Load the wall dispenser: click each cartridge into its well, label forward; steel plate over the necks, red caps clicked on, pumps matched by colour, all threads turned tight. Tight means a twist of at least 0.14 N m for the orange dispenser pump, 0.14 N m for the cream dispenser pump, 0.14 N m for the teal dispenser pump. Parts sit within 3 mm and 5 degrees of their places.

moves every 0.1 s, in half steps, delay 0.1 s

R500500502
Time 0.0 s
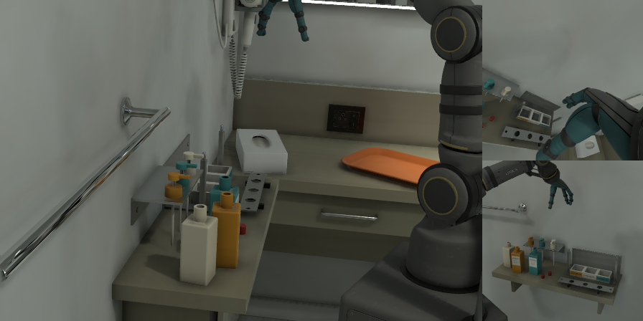C518 R525547604500600500416500554081t513490603i518589604m503590605e594534540

B502497500
B506489500
R499500504 B513478500
B519467500
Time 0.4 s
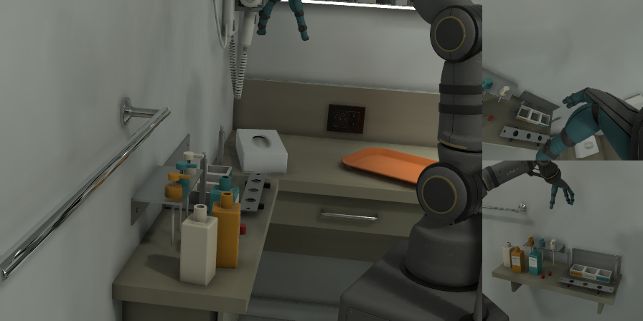C518 R525546607500600501416500554081t513490603i518589604m503590605e594534542

B524458499
B528451499
B531446499
B532443500
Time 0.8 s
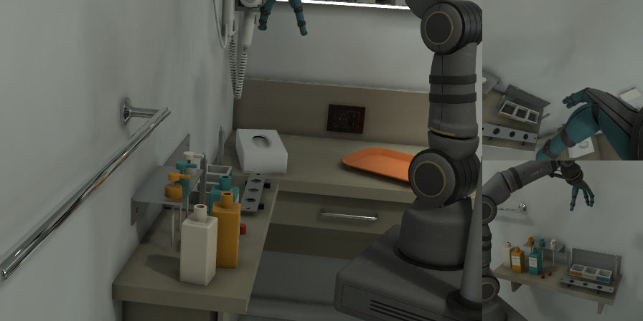C518 R526547629500600500416500554081t513490603i518589604m503590605e595534561

B532444500
B531447499
B528452499
B524458499
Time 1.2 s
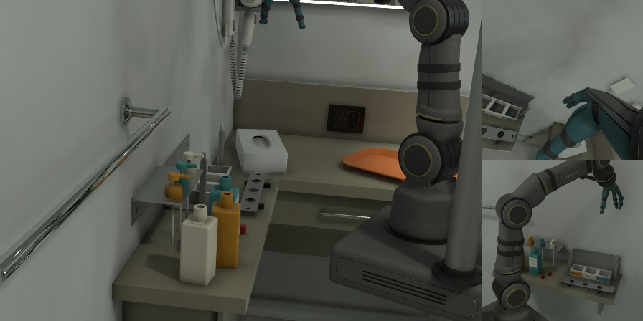C518 R527547656500600500416500554081t513490603i518589604m503590605e596534588

B519467500
B513478500
B506489500
hold
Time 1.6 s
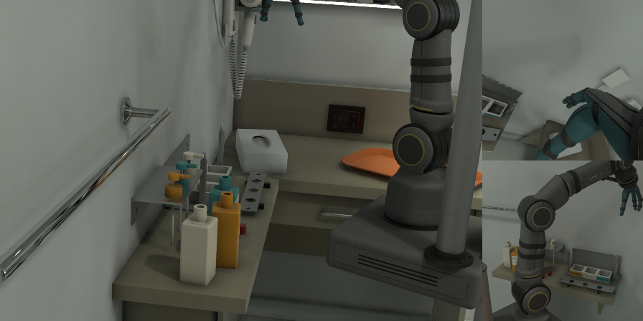C518 R528547671500600500416500554081t513490603i518589604m503590605e597534605

hold
hold
hold
R498506488t500501500i500499500m500499500
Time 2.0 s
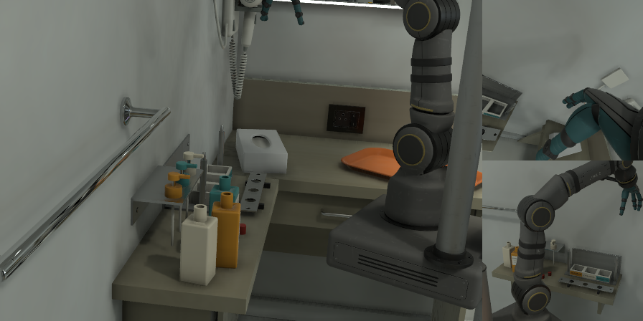C518 R528547671500600500416500554081t513490603i518589604m503590605e597534606

R494514471500498500500t500505501i500495501m500495500
R485528438500494500500t500504501i500495501
R479542410500490498500t500506501i500495501m500495500
R474554385498488500500t500503501i500498501m500499500
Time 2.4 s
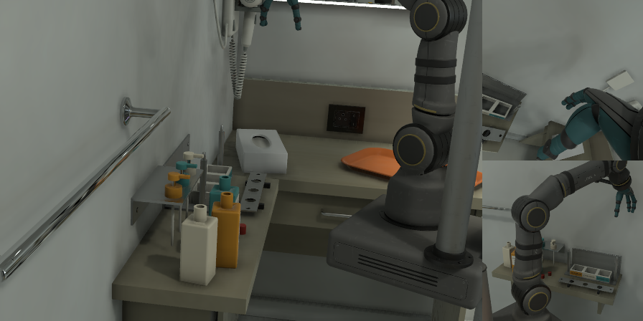C518 R526550664500600500415500552079t513493604i518584605m503585605e600534603

R471562373498486500500t500514502i500492501m500497500
R470564365498484500500t500501500i500499500
R469566363500482498500t500510501i500495501m500496500
R469564363500482500500t501523499i499486501m500490500
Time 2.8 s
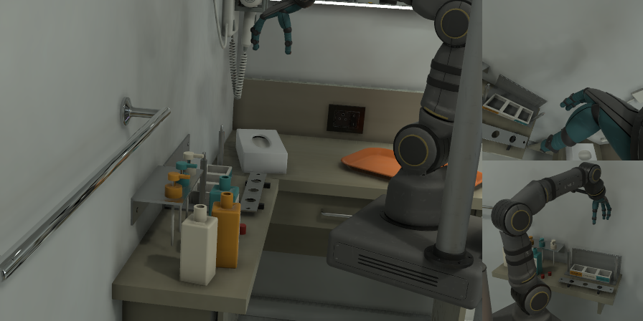C518 R521561641500600500410500545067t513501606i518579606m503582605e609535593

R469564363500482500500t500502500i500499500m500498500
R469564363498480500500t500489498i500506498m500502500
R469566363498480500500m500505500
R470564365498480500500
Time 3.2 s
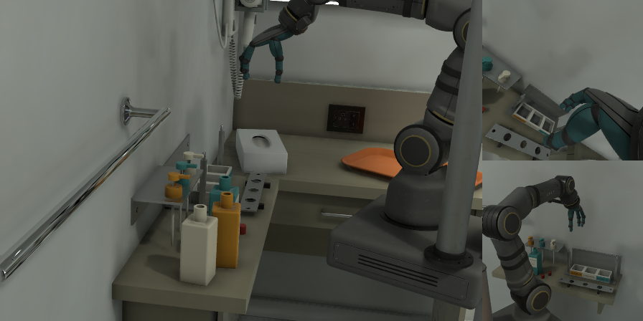C518 R516573616500600500406500534063t513504605i517578606m503580605e615537588

R469564363498480500500
R469564363498480500500
R469566363500480500500
R470566365500480500500
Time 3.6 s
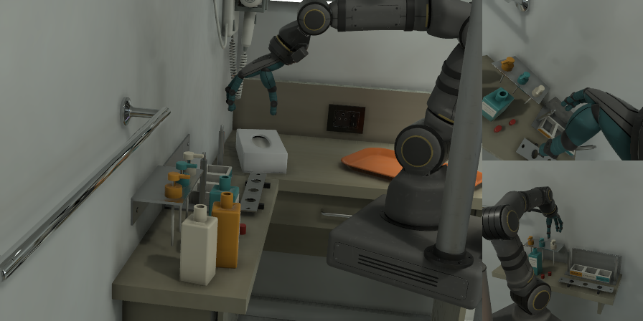C518 R511584591500600500402500522072t513497604i518582605m503581605e616537587

R470564365498480500500
R470564365498482500500e435490512
R470566367500484498500e406488538
R472558377498486498500e371494584
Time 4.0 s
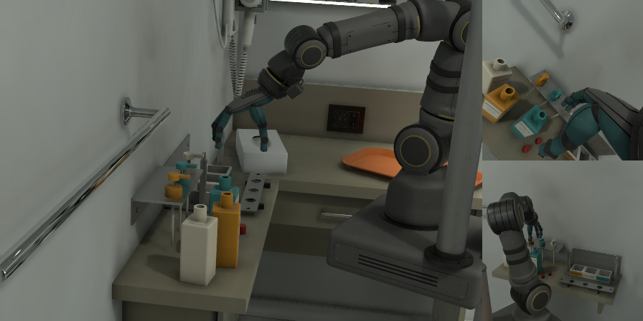C518 R506597566501600501401500511072t513497604i518582605m503581605e608536588

R473544391496488503500
R476534413
R481528437496494503500
R488518464
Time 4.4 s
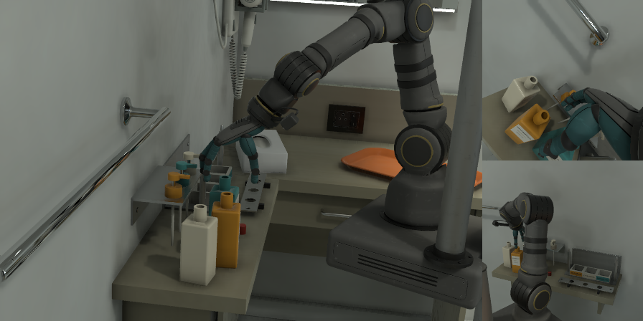C518 R502605547501600501400501504072t513497604i518582605m503581605e584536602

R495508487
hold
hold
hold
hold
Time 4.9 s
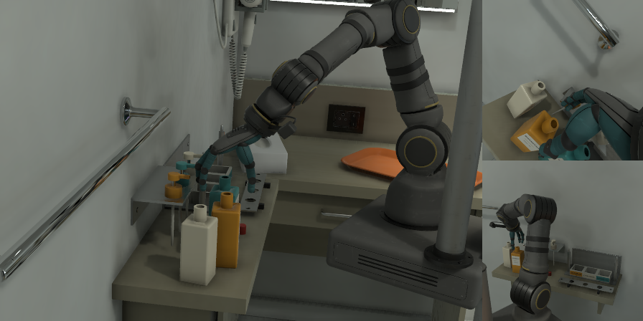C518 R501607544500600500400500503072t513497604i518582605m503581605e578538602

hold
R501496504
hold
R501496504
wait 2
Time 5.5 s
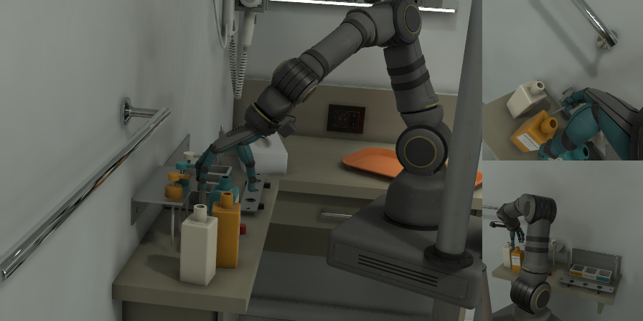C518 R501606544500600500400500503072t513497604i518582605m503581605e578538602

R499514504t500505500i500495500m500496500
R498530502502500502500t500506500i500494500m500495500
R500548502t500506500i500494500m500495500
R500558502t500506500i500494500m500495500
R500556502t500506500i500494500m500495500
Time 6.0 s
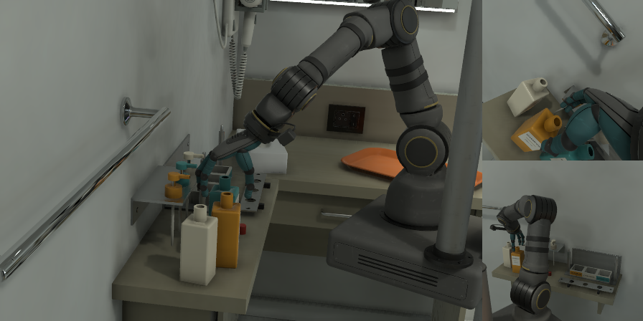C518 R501611544500600501400500503062t513502604i517576605m504577605e577539602

R500546502t500506500i500494500m500495500
R500528502t500505500i500494500m500495500
Rt500505500i500495500m500495500
Rt499500500i500495500m500495500
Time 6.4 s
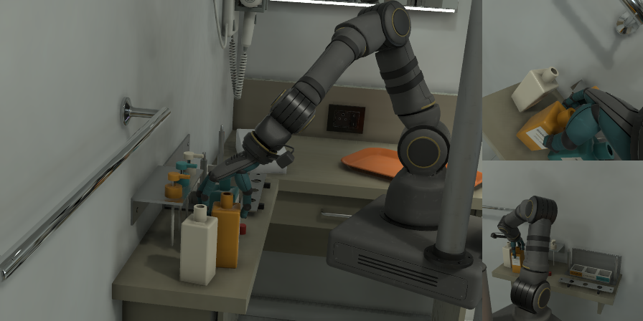C518 R501619544500600501400500503050t513508604i517569605m504571605e573540602

Rt500499500i501500500m500495500
Rt500506500i500497500m500498500
Rt501521498i500489499m500496499
Rt502533493i499481497m500491498
Rt503535491i499478495m500489497
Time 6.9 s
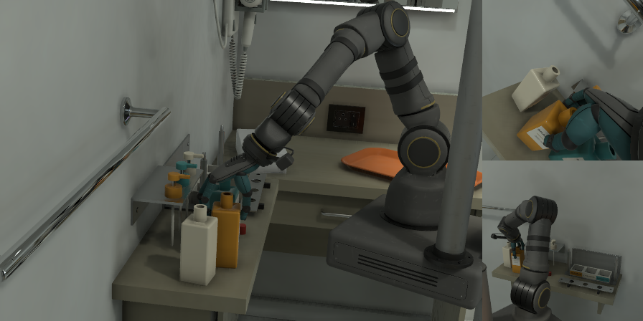C518 R501620544500600501400500503046t513509604i518567605m504568606e573541602

Rt503535490i499476494m500487497
R498498502
R500490502
R505480503
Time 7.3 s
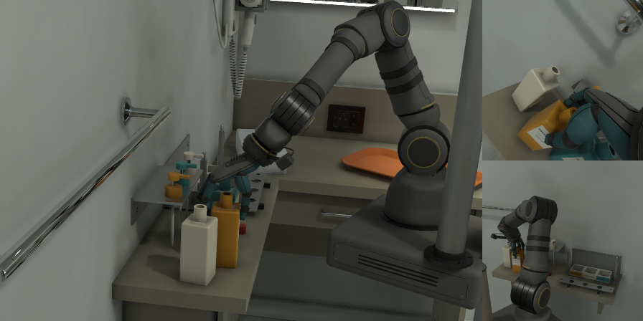C518 R501620544500600501400500503044t513511605i517567605m503568605e573541602

R525474503498502500500
R546476507
R564474523
R573476544502502498500
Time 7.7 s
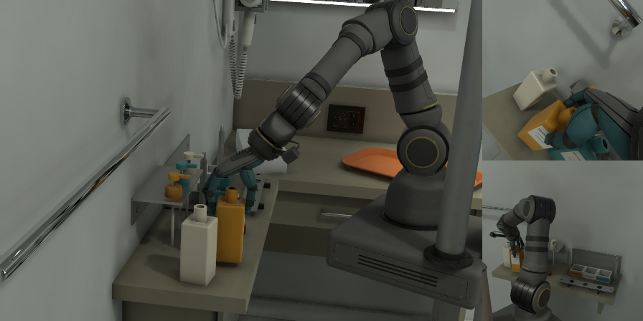C518 R504617545500600500400500503044t513511605i517567605m503568605e578538601

R565478576504504497500e673486421
R550476604502504500500e660504436
R527470627498504502500
R509468641496504503500
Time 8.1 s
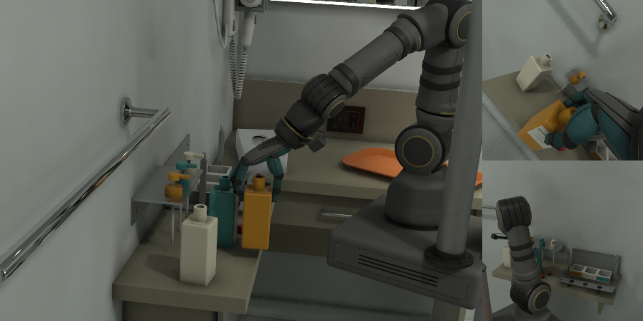C518 R516614556501600502400501505044t513511605i517567605m503567605e606535590

R490476649498506500500
R476482648500506500500
R463486647502506500500
R452488643502506500500
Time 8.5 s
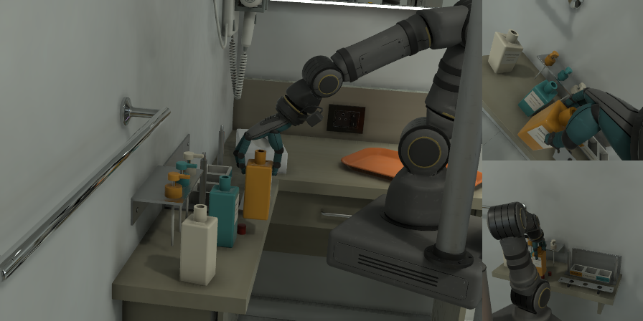C518 R515609581499600500400499508044t513511605i517567605m503568605e615536593

R439492637502506500500
R427496632
R418500617500504500500
R412502596500504500500
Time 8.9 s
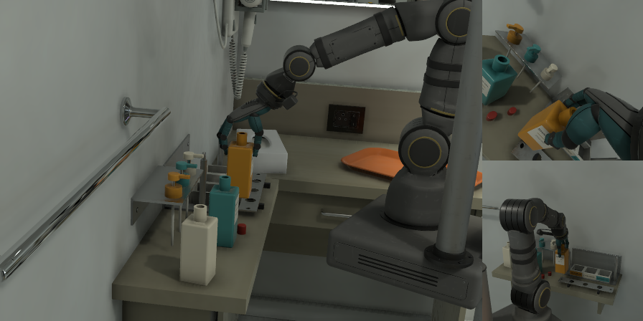C518 R505608605500600500401500511044t513511605i517567605m503568605e605534598

R420504568
R439504539
R463502518
R481500506
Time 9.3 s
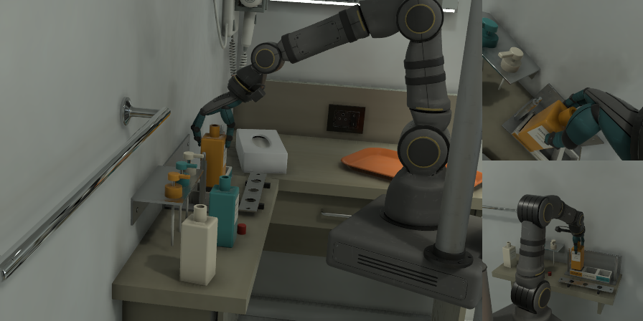C518 R491609619500600500401500513044t513511605i517567605m503568605e590535604

hold
hold
hold
hold
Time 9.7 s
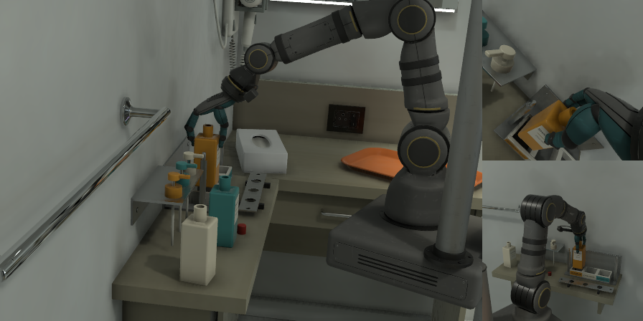C518 R489609619500600500401500513044t513511605i517567605m503568605e587536604

hold
hold
R502498500
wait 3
R502504500500502500500
R504512499
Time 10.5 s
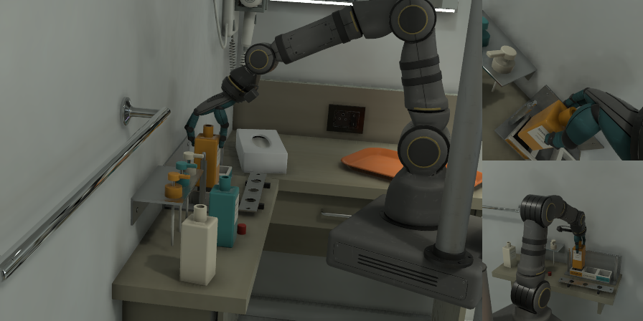C518 R489609619500600500401500513044t513511605i517567605m503568605e588535604

R504518499
R502522502
R500524502
R500524502
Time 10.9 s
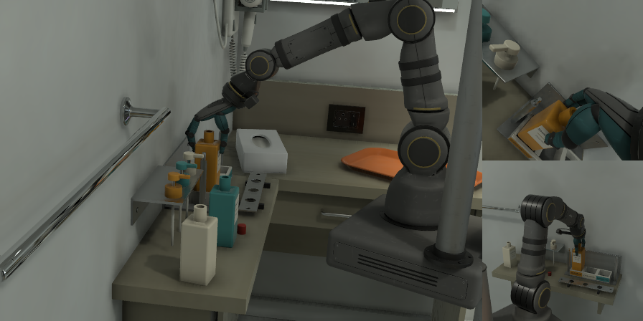C518 R489613619500600500401500514044t513511605i517567605m503568605e587536604

R500524502
R502526502
R500528502
R500530502
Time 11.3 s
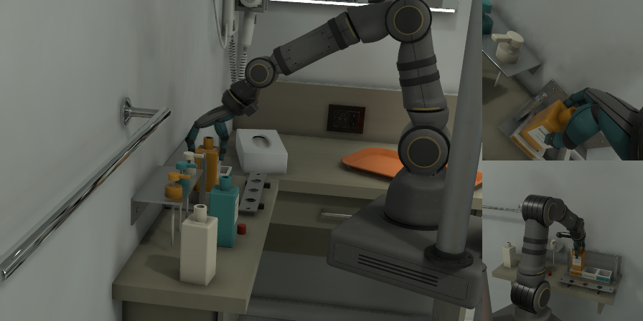C518 R489616619499600500401499514044t513511605i517567605m503567605e586536605

R500536502
R500532502
R502524502
hold
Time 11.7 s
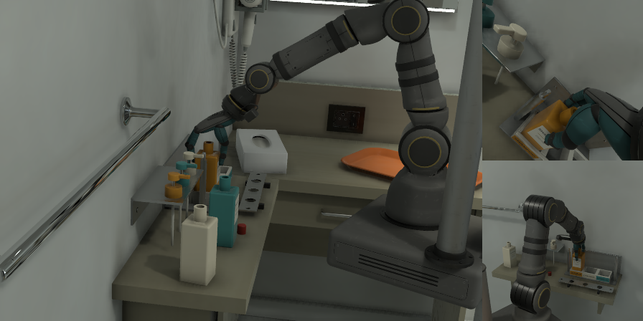C518 R489619619499600500401499514044t512511604i517567605m503567605e584536605

hold
R502518502t502527494i500483497m500491498
R502514502t501510499i500494499m500497499
R502508502t500499500i500501500m500501500
R502500502t500499500i500501500m500501500
R500486502t500498500i500501500m500501500
R500468502t500498500i500502500m500502500
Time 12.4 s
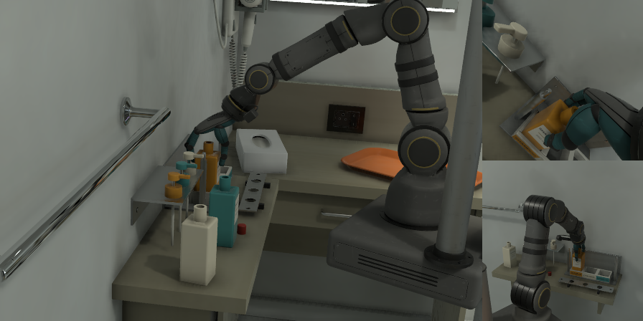C518 R489619619500600500401500514048t512508604i517569605m503569605e584536605

R500448502t500494500i500505500m500505500
R500430500500498500500t500491500i500511500m500511500
R501422496500492500500t500489500i500512500m500512500
R501420485500484500500t500493500i501507500m500507500
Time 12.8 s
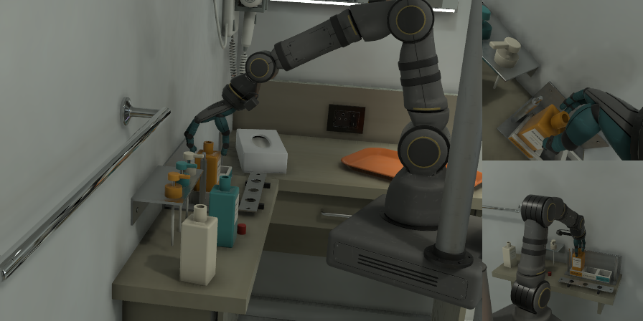C518 R489611619500600500401500514058t512503604i517574605m503574605e587536604

R502428459500466500500
R501438426500448500500
R499458390500428500500
R499474367500412500500t500501500
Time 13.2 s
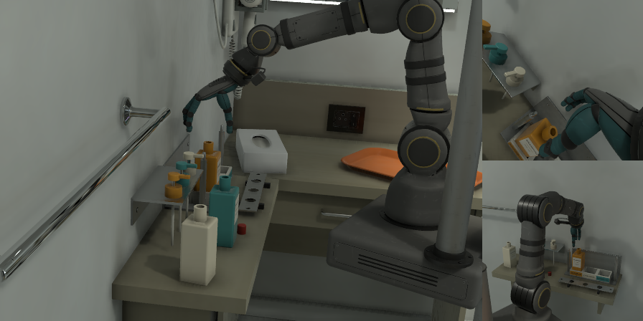C518 R490598612500600501400500496073t512496604i518581605m503581605e591535603

R500492353500400498500
R499502351498394498500
R499512349498396500500
R499518351498400500500
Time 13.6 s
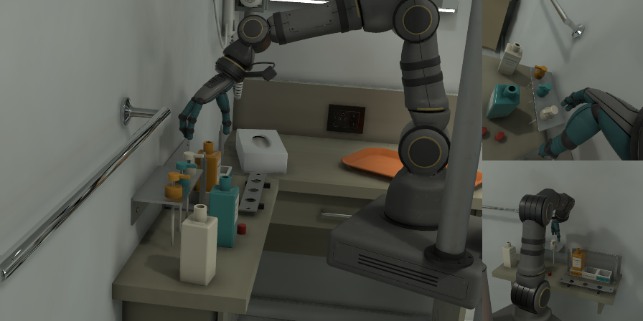C518 R490595587500600501419501442072t512497604i518581605m503581605e586536603

R501522351498412500500
R502526352498428498500
R502528352498454500500
R500530355
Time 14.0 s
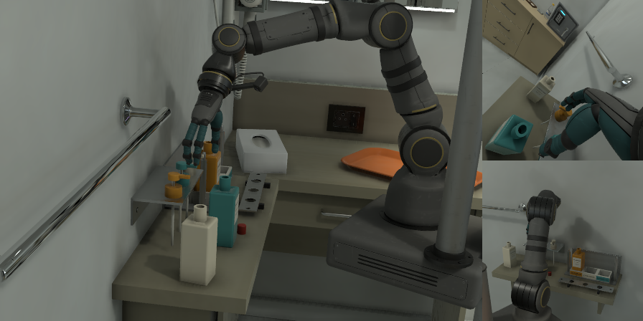C518 R490599560500600501462501407072t512497604i518581605m503581605e573541602

R500528365
R501526379
R502522410
R501516438
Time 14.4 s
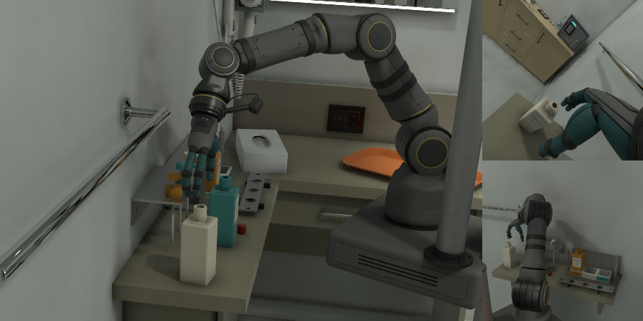C518 R490604535500600501472500404072t512497604i518581605m503581605e564546595

R502506471
R500500490
R500498500
hold
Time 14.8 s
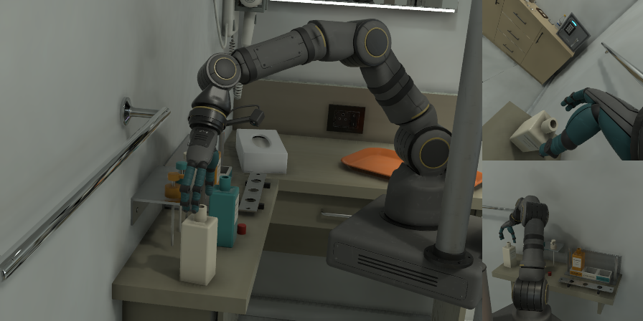C518 R490606527500600500471500404072t512497604i518581605m503581605e562548592

hold
R500514502500500498500t500505500i500494500m501495500
R501528504
R501548504500498498500t500505500i500494500m500495500
R501558504t500505500i500494500m500495500
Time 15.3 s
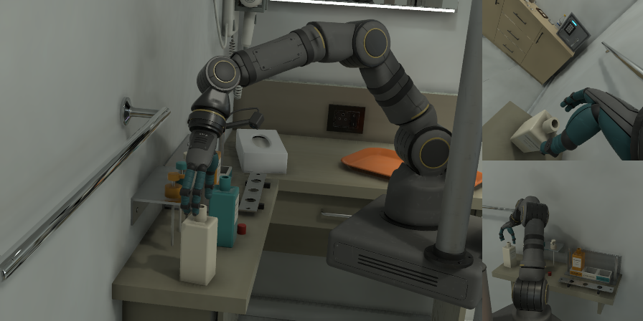C518 R490609527500600500471500404064t513501605i518577605m504578605e562548592

R499556504t500505500i500494500m500495500
R498546502t500505500i500494500m500495500
R500528502t500504500i500495500m500495500
Rt500504500i500495500m500495500
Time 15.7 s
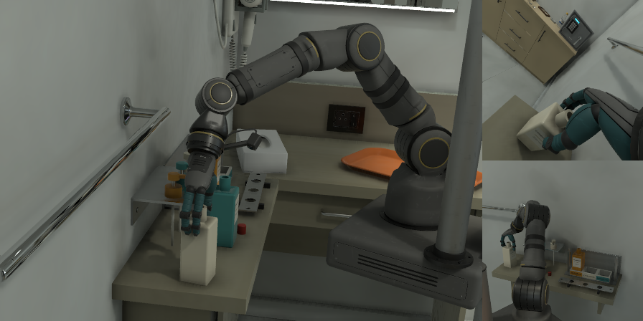C518 R490618527501600500472500404053t513506605i518570605m504572605e559550592

Rt500504500i500498500m500495500
Rt500499500i500501500m500495500
Rt500506500i500496500m500499500
Rt501519498i499487499m500495499
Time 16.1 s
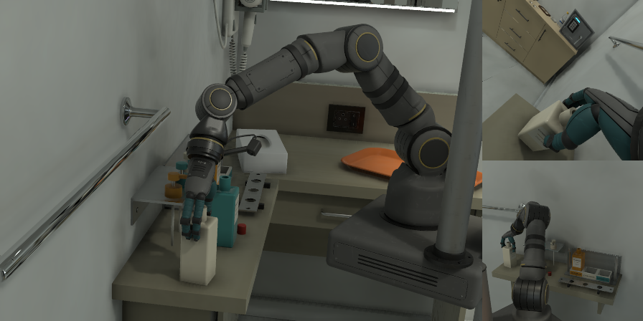C518 R490620527500600500472500404048t512507605i518569605m503568605e559551592

Rt503532493i499480496m500491498
Rt503535491i499478495m500489497
Rt503535490i500477494m500487497
R500498502
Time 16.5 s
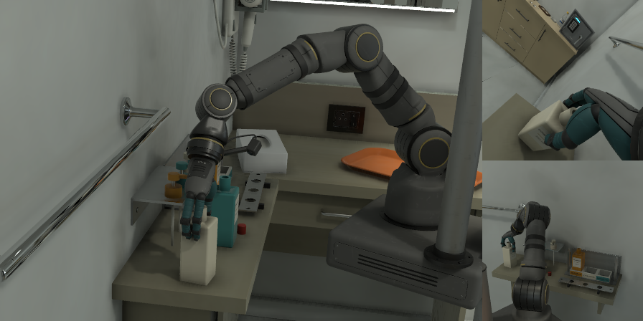C518 R490620527500600500472500404044t513510605i517567605m503567605e559551592

R500488502
R507480503500502500500i499477494
R525476503500506500500
R549476508500510500500
